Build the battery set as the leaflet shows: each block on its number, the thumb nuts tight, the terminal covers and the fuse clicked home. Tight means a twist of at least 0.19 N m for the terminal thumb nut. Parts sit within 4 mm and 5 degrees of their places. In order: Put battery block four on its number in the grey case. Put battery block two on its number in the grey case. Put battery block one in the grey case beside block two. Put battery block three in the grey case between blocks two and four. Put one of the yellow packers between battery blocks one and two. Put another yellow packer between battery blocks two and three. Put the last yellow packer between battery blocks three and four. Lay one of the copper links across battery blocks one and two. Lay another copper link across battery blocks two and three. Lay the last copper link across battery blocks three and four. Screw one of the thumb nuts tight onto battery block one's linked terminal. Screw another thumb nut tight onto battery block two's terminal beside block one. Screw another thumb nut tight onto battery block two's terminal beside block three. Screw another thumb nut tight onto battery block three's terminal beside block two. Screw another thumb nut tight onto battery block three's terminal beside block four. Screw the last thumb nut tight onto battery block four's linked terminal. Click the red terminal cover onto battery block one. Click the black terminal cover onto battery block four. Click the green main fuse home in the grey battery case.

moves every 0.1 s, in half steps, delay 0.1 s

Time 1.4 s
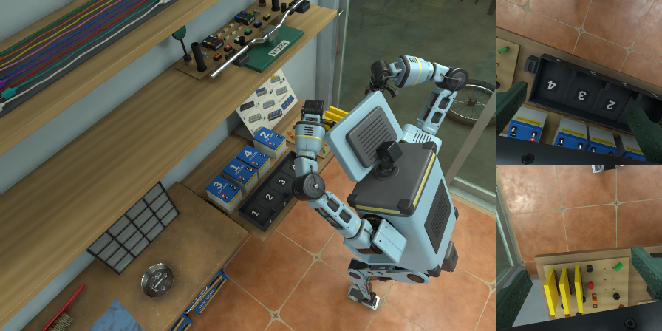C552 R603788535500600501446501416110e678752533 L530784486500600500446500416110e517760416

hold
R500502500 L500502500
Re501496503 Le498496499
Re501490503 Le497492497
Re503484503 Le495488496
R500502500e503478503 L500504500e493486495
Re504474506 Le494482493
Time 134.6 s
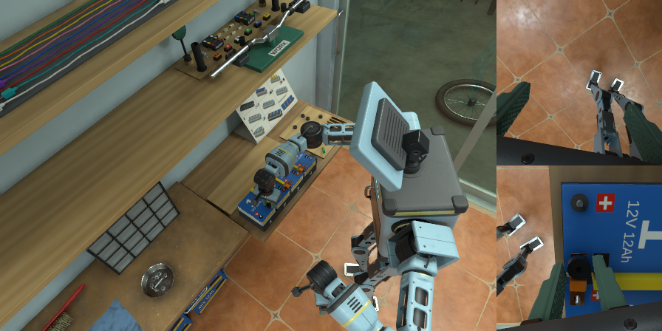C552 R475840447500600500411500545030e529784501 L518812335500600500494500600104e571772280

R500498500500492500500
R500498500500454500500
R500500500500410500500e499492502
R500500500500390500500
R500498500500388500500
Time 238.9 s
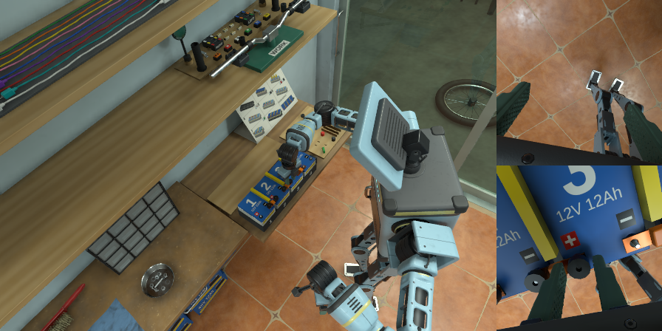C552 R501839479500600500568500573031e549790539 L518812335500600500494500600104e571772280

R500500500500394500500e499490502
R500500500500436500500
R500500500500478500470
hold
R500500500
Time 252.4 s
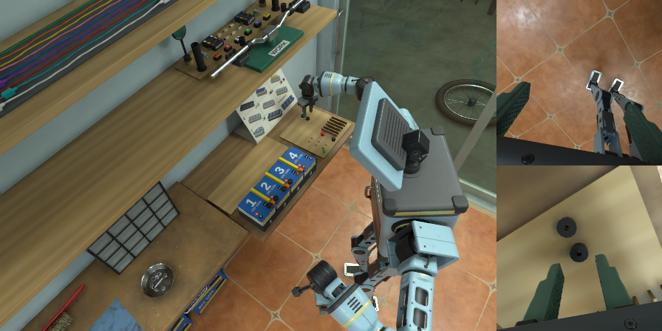C552 R537852605500600500583500556036e603784567 L518812335500600500494500600104e572772280

hold
R500522500500502500500
R500544500500504500500e490504498
R498548499
R498536499500502500500
R501524498
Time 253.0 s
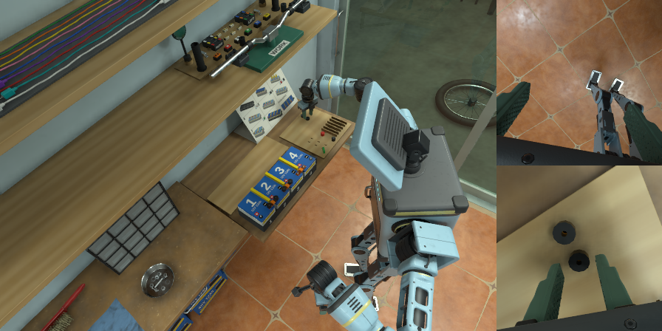C552 R537859605500600500584500554036e601785567 L518812335500600500494500600104e572772280

hold
hold
R500500500500500500464
hold
R500500500
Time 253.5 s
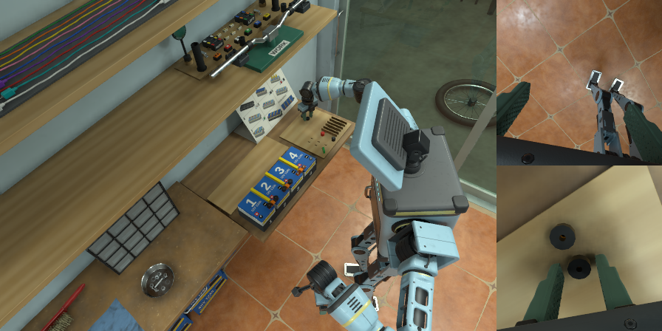C552 R537862605500600500584500554034e600786567 L518812335500600500494500600104e572772280

hold
R500496500
R500476500
R500456500
R502448501
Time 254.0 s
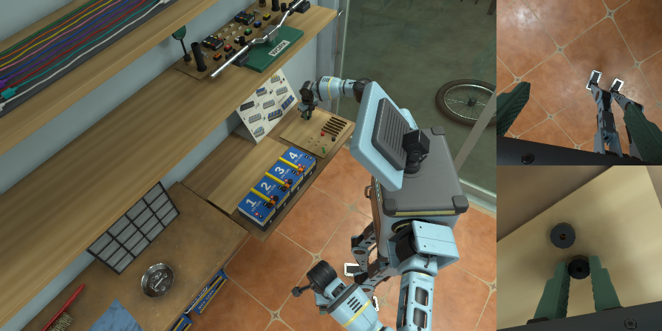C552 R537860605500600500584500554023e601786567 L518812335500600500494500600104e571772280

R500452500
R500472500
hold
R500500500
hold
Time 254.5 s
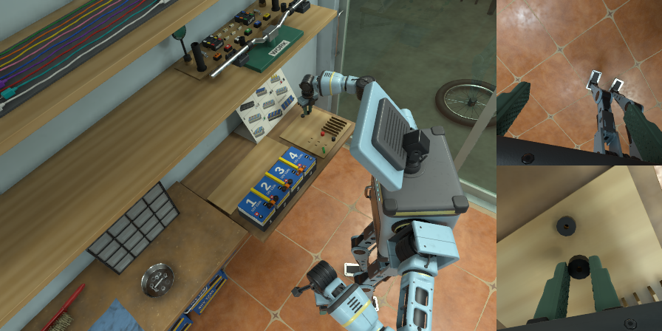C552 R537851605501600500584500554023e603783567 L518812335500600500494500600104e572772280

R499496497
R497482481500492500500
R492462462500484500500
R488444439500474500500
R485438420500464500500
R481442408500458500500
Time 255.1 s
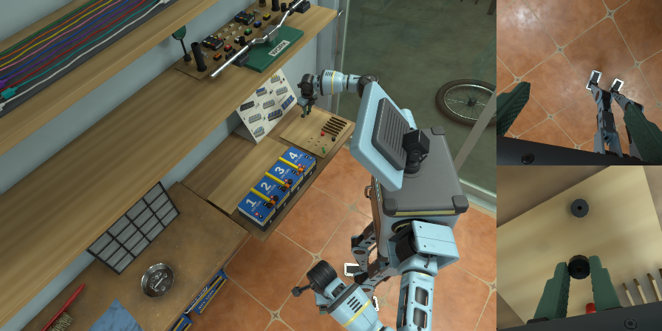C552 R535843597500600500578500563023e606781568 L518812335500600500494500600104e572772280

R481454404498458499500
R479466399498456499500
R476478393498452499500
R477490391500452500500
R477496391499452502500
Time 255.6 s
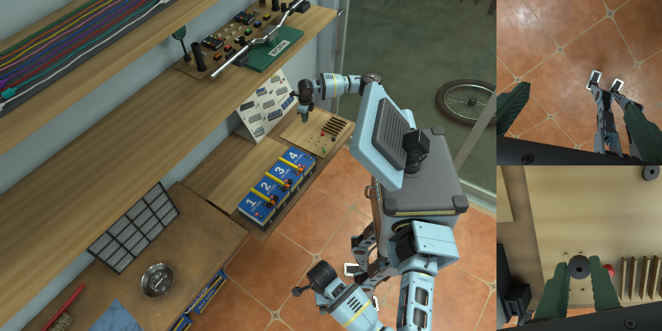C552 R529832570500600500545499589023e606780568 L518812335500600500494500600104e571772280

R478500390498452499500
R477500391498452499500
R476500393500454500500e447510492
R477500391500452500500
R477498391500452500500
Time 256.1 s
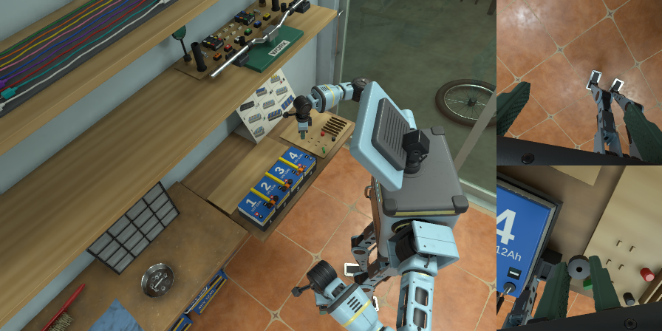C552 R523831540500600500501500600023e594783566 L518812335500600500494500600104e571772280

R477498391497452501500
R476500393498454499500
R476500393500454500500
R477500391500452500500
R477504396500454500500e424510452
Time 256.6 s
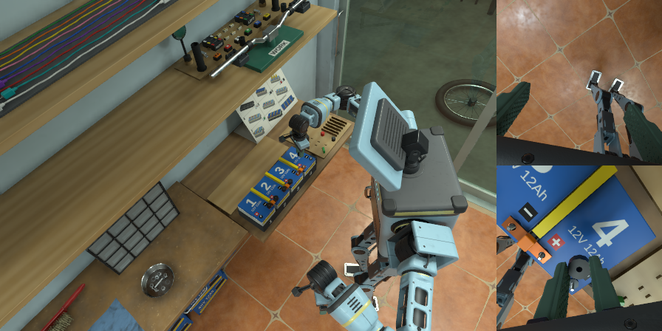C552 R516831510500600500457500590023e574788559 L518812335500600500494500600104e571772280

R482512417500464500500
R488518443499476502500
R496518472498488499500
hold
hold
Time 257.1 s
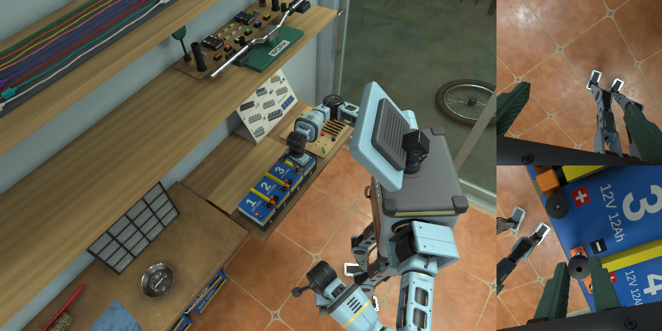C552 R512834491500600500433500574023e560791549 L518813335500600500494500600104e571772280

hold
R500510500
R499518502499500502500
R499522502
R500518500
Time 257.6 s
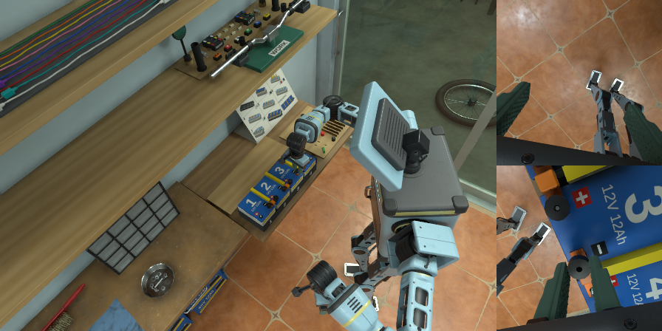C552 R512837491500600500433500574023e561792549 L518812335500600500494500600104e571772280

R500512500
hold
hold
hold
R500502500500546500500
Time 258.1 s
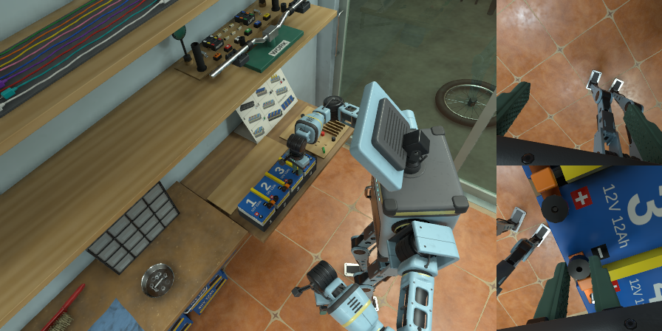C552 R512839491500600499433500574023e561793549 L518812335500600500494500600104e572772280

R500504500500592500500
R500504500501610498500
R500504500501612498500
R500504500500612500500
R500504500500612500500e500502500
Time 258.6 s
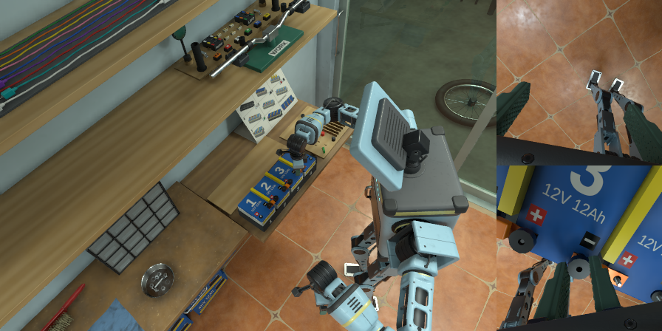C552 R512839491499600500511500599023e561795549 L518812335500600500494500600104e571772280

R500504500498612499500
R500504500498612499500
R498504499499612497500
R498504499499612497500
R498504499500612500500
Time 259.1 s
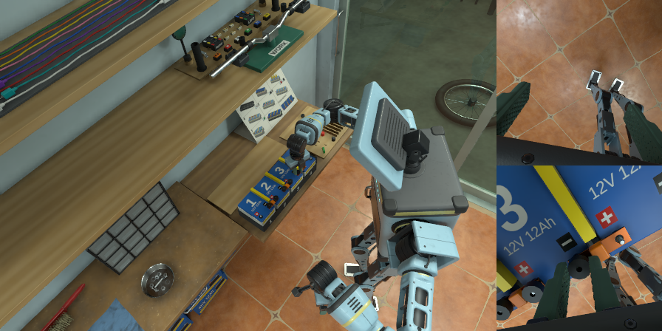C552 R512839491500600500591500541023e561796549 L518812335500600500494500600104e571772280

R500504500500612500500
R500502500500612500500
R498502499500612500500
R498502499498612499500e501506498
R498502499498612499500
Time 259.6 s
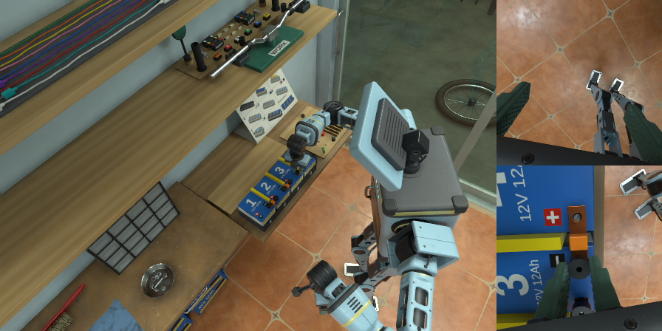C552 R512839491499600500581501442023e561799548 L518812335500600500494500600104e571772280

R498502499498612499500
R498502499498612499500
R498502499498610499500
R498502499498610499500
R498502499498612499500
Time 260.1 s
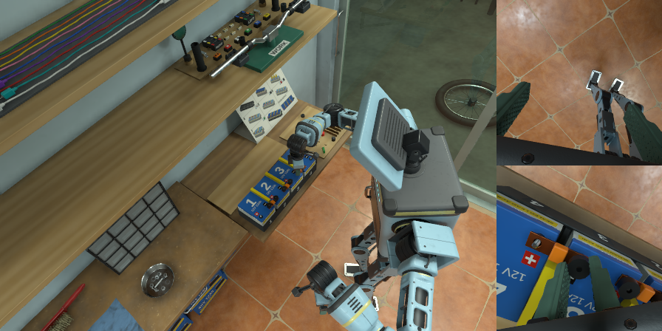C552 R512839491499600500490500401023e561802547 L518812335500600500494500600104e571772280

R498502499498610499500e501508498
R498502499498610499500
R498502499498612499500
R498502499498612499500
R498502499497610501500
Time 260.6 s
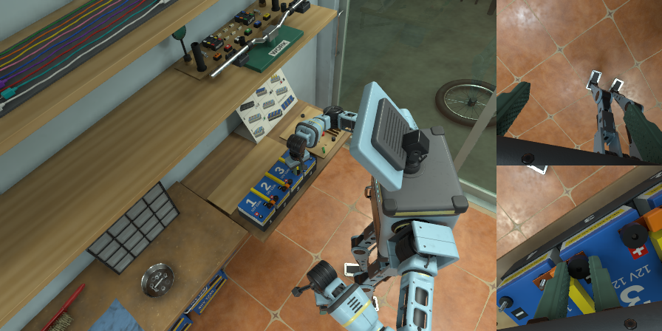C552 R512839491500600500409500459023e561805546 L518812335500600500494500600104e571772280

R498502499499612502500
R498502499500604500500
R498502499500566500500e501504498
hold
hold
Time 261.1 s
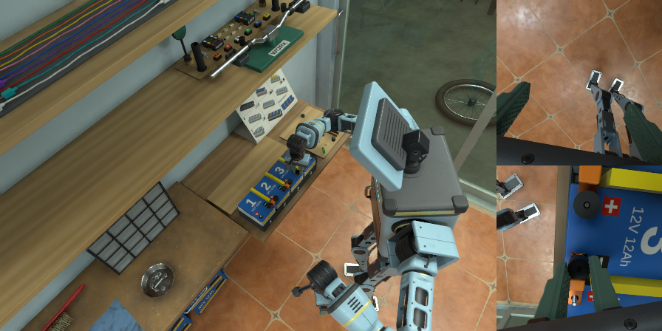C552 R512839491500600500407500537022e561808544 L518812335499600500494500600104e571772280

hold
R498502499500500500510
R498502499500500500508
hold
hold
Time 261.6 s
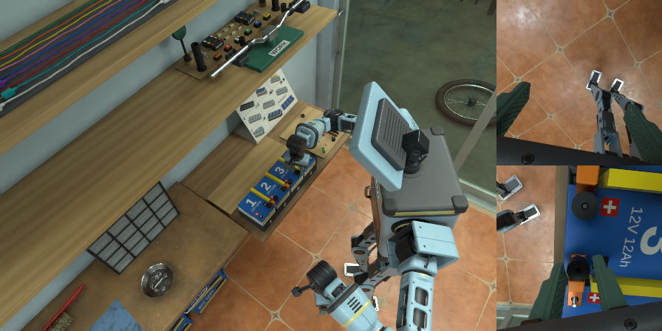C552 R511839491500600500407500537030e561808544 L518812335500600500494500600104e571772280

R500498500500474500500e500476511
R500498500500430500500e498450521
R499498502500398500500
R502500501500388500500
R500498500500388500500e501484507
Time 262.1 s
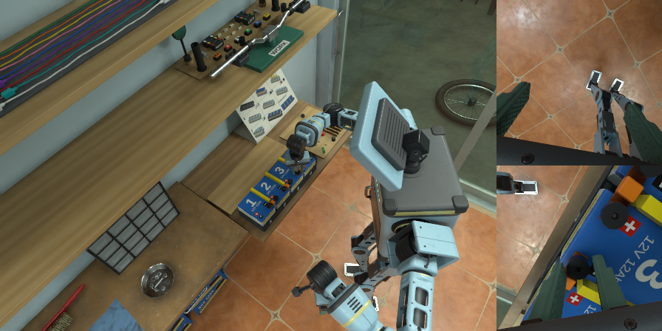C552 R511839491500600500402500482030e561802547 L518812335500600500494500600104e572772280

R500498500500388500500
R500500500500386500500
R500502500500388500500
R500500500499388502500
R500500500500386500500
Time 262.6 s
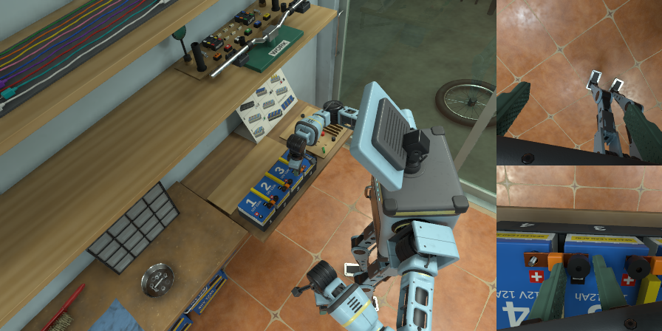C552 R511839491500600500468500405030e561799548 L518812335500600500494500600104e572772280

R500500500500386500500e498486504
R500500500500386500500
R500500500500386500500
R500500500501388503500
R500500500501386503500
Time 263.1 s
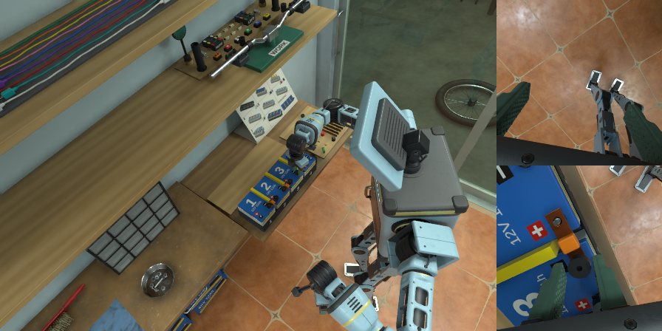C552 R511839491500600500568500427030e561796549 L518812335500600500494500600104e571772280

R502500501500386500500
R500500500500388500500e498488504
R500500500500386500500
R500500500500386500500
R500498500499386502500
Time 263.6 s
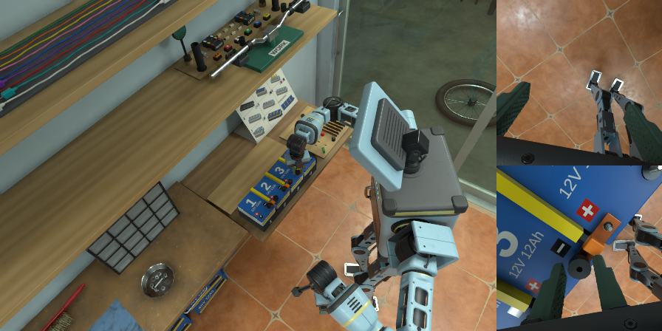C552 R512839491500600500597500525030e561794549 L518812335500600500494500600104e571772280

R500500500501388503500
R500500500502388501500
R500500500500414500500e499490502
R500500500500458500500
R500500500500488500470
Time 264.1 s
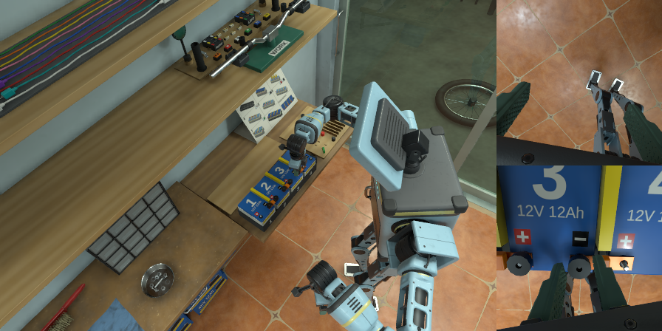C552 R512839491500600500539500592030e561792550 L518812335500600500494500600104e571772280

hold
hold
hold
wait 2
R500500500500546500500
R500500500500592500500
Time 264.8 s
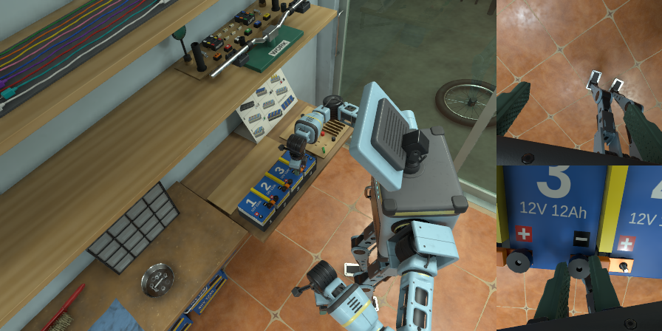C552 R512839491500600500537500593022e561792550 L518812335500600500494500600104e571772280

R500500500500608500500
R500500500500608500500
R500500500498608499500
R500500500498608499500e500502500
R498500499500608500500
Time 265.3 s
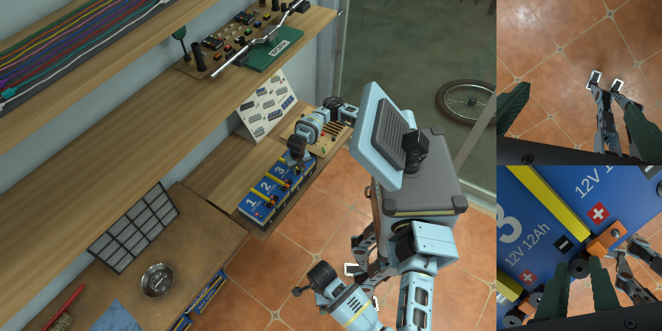C552 R512839491500600500597500524022e561794549 L518812335500600500494500600104e571772280

R498500499500608500500
R498500499500608500500
R498500499498608499500
R498500499498606499500
R498500499498608499500e501502498
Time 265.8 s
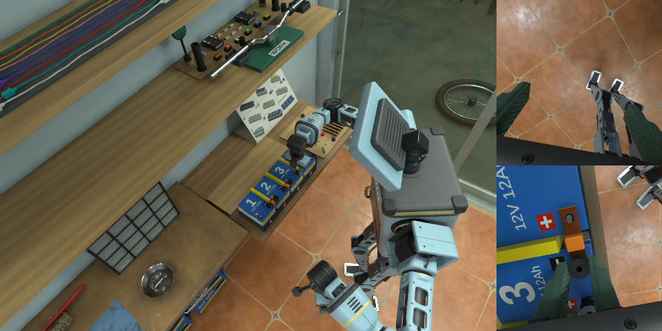C552 R512839491499600500571500430022e561796549 L518812335500600500494500600104e571772280

R498500499498608499500
R498500499498610499500
R498500499498608499500
R498500499498608499500
R498500499498608499500
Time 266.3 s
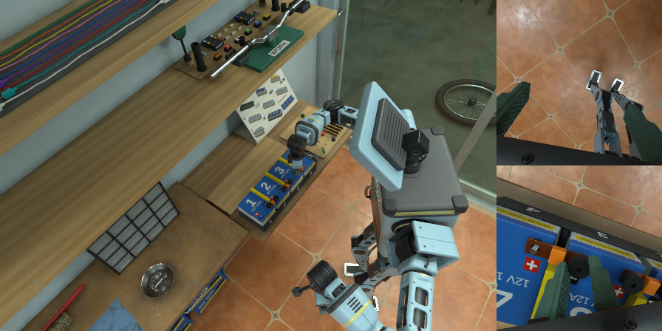C552 R512839491499600500478500403022e561798548 L518812335500600500494500600104e571772280

R498500499498608499500
R498500499498608499500e501504498
R498500499500608500500
R498500499500608500500
R498500499500600500500
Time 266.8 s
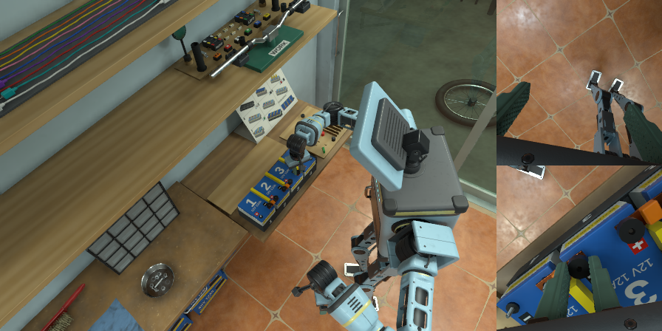C552 R512839491500600500405500468022e561800547 L518812335499600500494500600104e572772280

R498500499500562500500
hold
hold
R498498499499500502500
hold
hold
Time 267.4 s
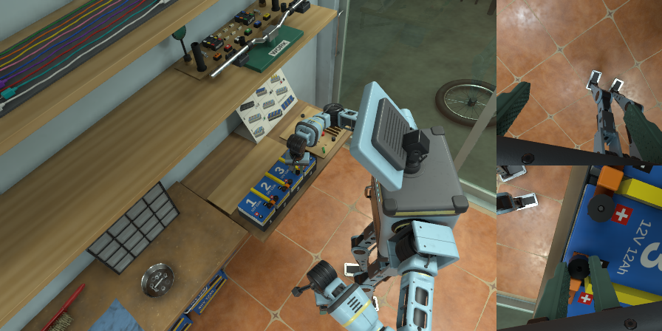C552 R512839491500600500401500516022e561802547 L518812335500600500494500600104e571772280

R498498499500500500510
R498498499500500500508
R500500500
hold
R502500501500490500500
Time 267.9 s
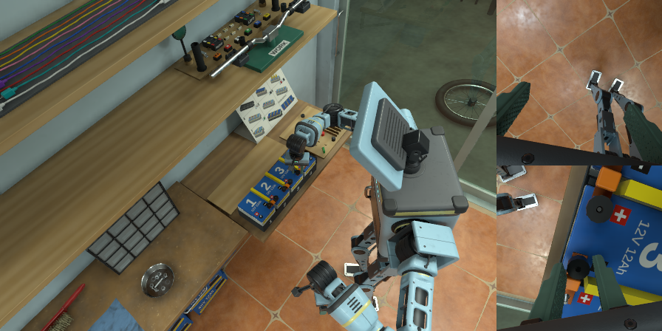C552 R512839491500600500401500517030e561802547 L518812335500600500494500600104e571772280

R500500500499452502500
R500500500499410502500
R500500500500392500500e500484506
R500500500500388500500
R499500502502386501500
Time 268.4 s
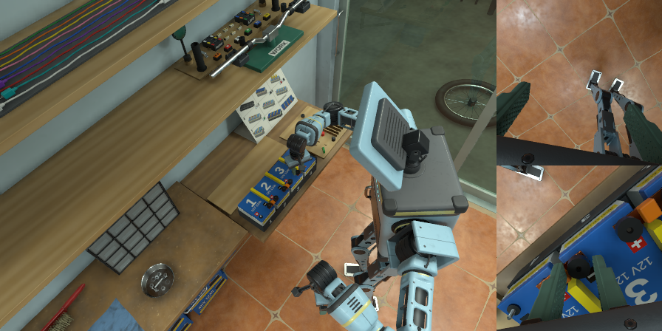C552 R512839491500600500413500451030e561800547 L518812335500600500494500600104e571772280

R500500500502388501500
R500500500500386500500
R500500500500386500500
R500500500500388500500e500486504
R500500500500386500500
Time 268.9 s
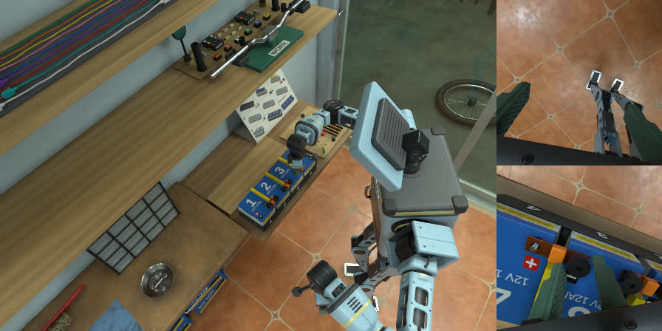C552 R512839491500600500501500400030e561798548 L518812335500600500494500600104e571772280

R500500500500388500500
R500502500500388500500
R500500500499388502500
R500500500499386502500
R500500500502386501500e498486504
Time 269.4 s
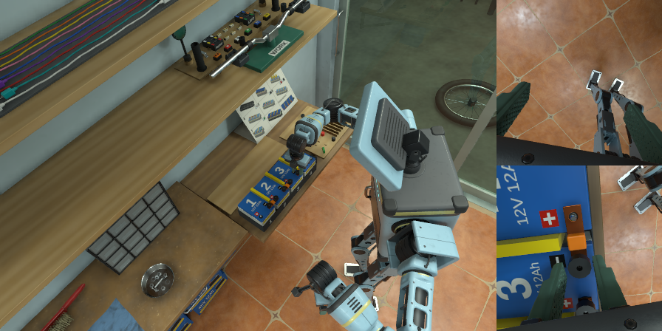C552 R512839491500600499588500453030e561796549 L518812335500600500494500600104e571772280

R500500500502386501500
R500498500500386500500
R500498500500386500500
R500500500499388502500
R500500500499386502500
